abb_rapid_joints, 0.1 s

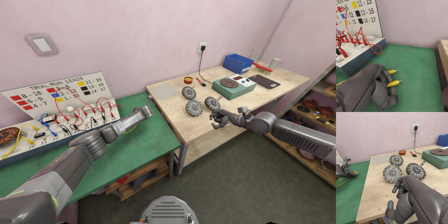R joints 60 74 -78 111 81 -23 51, 460 -231 989, 2 67 -74, 100 -3 0, 12, tips 17 28 106, 18 66 108, 6 43 74, -10 40 66, -22 39 60. L joints 56 16 -70 56 8 -73 131, 665 193 847, 48 -14 -87, -32 -95 -3, 5, tips 18 -32 106, 18 -62 108, 6 -43 74, -10 -40 66, -22 -39 60. Torso joints 366. Base. Head 0 45. Camera 75 -2 1460, 70 0 -71, 0 -100 0
T_ROB_R: MoveAbsJ [60.1,74.3,-78.1,111.4,80.5,-23.1,51.0], vmax, fine, tool0;
T_ROB_R: g_MoveTo 11.9;
T_ROB_R: Set_thumb [17.2,27.8,106.3];
T_ROB_R: Set_index [17.6,65.9,107.7];
T_ROB_R: Set_middle [6.2,43.4,74.2];
T_ROB_R: Set_ring [-10.0,40.2,66.2];
T_ROB_R: Set_little [-21.6,39.3,59.6];
T_ROB_L: MoveAbsJ [55.8,15.6,-69.5,56.2,8.4,-72.7,131.1], vmax, fine, tool0;
T_ROB_L: g_MoveTo 5.3;
T_ROB_L: Set_thumb [18.0,-32.2,106.5];
T_ROB_L: Set_index [18.3,-61.7,107.6];
T_ROB_L: Set_middle [6.4,-43.2,74.4];
T_ROB_L: Set_ring [-9.8,-39.9,66.1];
T_ROB_L: Set_little [-21.6,-39.1,59.6];
Set_torso [365.6];
Set_base [0.0,0.0,0.0];
Set_head [0.0,44.9];

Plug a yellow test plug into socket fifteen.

T_ROB_R: MoveAbsJ [60.1,74.2,-78.1,111.3,80.5,-23.2,51.1], vmax, fine, tool0;
T_ROB_R: g_MoveTo 11.8;
T_ROB_R: Set_thumb [17.2,27.7,106.3];
T_ROB_R: Set_index [17.0,66.2,107.6];
T_ROB_R: Set_middle [5.5,43.5,74.4];
T_ROB_R: Set_ring [-9.8,40.3,66.7];
T_ROB_R: Set_little [-21.2,39.3,59.0];
T_ROB_L: MoveAbsJ [55.7,15.5,-69.5,55.8,8.3,-72.4,131.2], vmax, fine, tool0;
T_ROB_L: g_MoveTo 2.0;
T_ROB_L: Set_thumb [17.7,-33.3,106.6];
T_ROB_L: Set_index [18.3,-56.7,107.6];
T_ROB_L: Set_middle [5.6,-43.3,74.2];
T_ROB_L: Set_ring [-9.8,-40.0,65.7];
T_ROB_L: Set_little [-20.5,-39.1,59.6];
Set_base [0.1,-0.1,0.0];
Set_head [-0.1,44.9];
